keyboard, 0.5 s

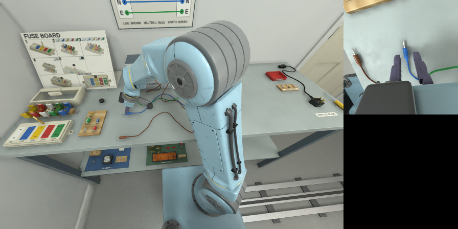R -216 438 376, -42 91 -4, -9 0 100, 25. Camera 1331, 0 78 62, 100 0 0

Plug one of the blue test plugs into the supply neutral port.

> a2 f28 w2 l2 x8
